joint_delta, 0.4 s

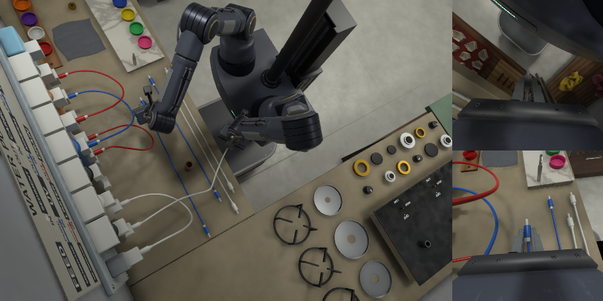R joints -34 59 -7 78 -44 83 141, 497 -94 940, -1 -64 -76, -100 1 0, 13. L joints 0 30 9 144 -59 25 -78, 249 158 845, -7 -5 -100, -57 82 0, 13. Torso joints 522. Base. Camera 661 384 2087, -29 -16 -94, -86 48 18

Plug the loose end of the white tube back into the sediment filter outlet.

R500500500500500500500487 L693392679435826676173487 B500500500
